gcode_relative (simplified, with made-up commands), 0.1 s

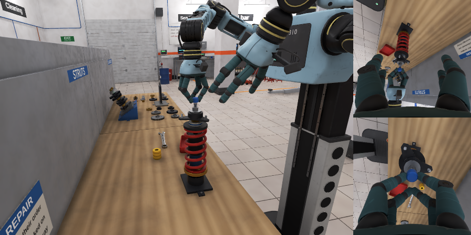R 489 16 1104, 0 0 -100, 99 16 0, 13, tips 18 -14 129, 19 15 130, -19 4 130, -19 -4 130. L 447 234 1171, 26 -46 -85, 86 50 0, 112, tips 19 66 131, 19 -66 131, -19 -66 131, -19 66 131. Base. Camera 696 687 1264, -20 -93 -31, -97 22 -3

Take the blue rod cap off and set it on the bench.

T1 G91 G1 X-2.2 Y-1.7 Z7.7 A0.0 B0.0 C0.0 S0.0
T2 G91 G1 X0.5 Y0.3 Z-0.3
